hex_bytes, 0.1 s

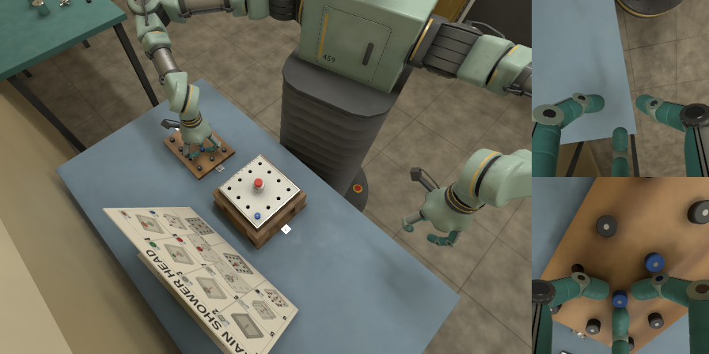R -217 805 539, 0 100 0, 64 0 77, 26, tips 0 -21 133, 18 11 132, -18 10 132. L 353 649 221, 0 100 0, 46 0 89, 39, tips 0 27 146, 24 -14 147, -24 -14 147. Base. Camera 818, -1 88 48, 100 1 0

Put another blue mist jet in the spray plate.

7FA8037FF800800800D3E80081D8067ED7FE80181B7F27FF800800800800800800B82800800800800800800800800800800800800
